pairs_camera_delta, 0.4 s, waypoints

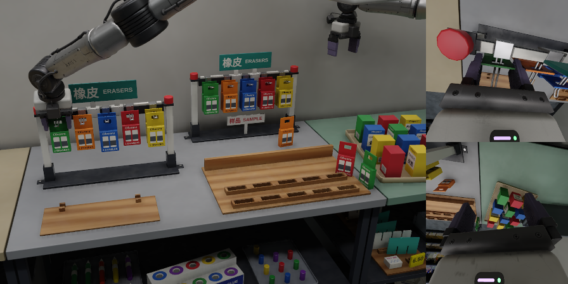R 473 -334 1697, -1 90 43, 85 -22 48, 94. L -445 -55 1334, -9 71 70, 97 -10 22, 52. Base. Camera 1583, 0 -90 -43

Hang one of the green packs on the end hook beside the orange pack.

R: position x=+0 y=+0 z=+0 rotation rx=+0.2 ry=+0.2 rz=+0.0 | L: position x=+0 y=+0 z=+0 grip=+15 | base forward=+0 left=+0 turn_left=+0.0
